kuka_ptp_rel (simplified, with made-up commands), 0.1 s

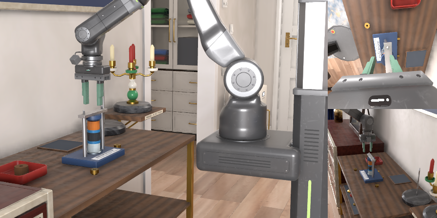R joints -15 36 87 0 55 -74, 571 68 213, 1 0 -100, 100 -1 1, 42. Torso joints 438. Base. Camera -297 1435 476, 40 -90 -18, -91 -41 0

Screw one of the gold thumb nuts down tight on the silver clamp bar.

PTP_REL {A1 -2.64, A2 -0.05, A3 1.65, A4 -0.07, A5 -1.58, A6 2.69}
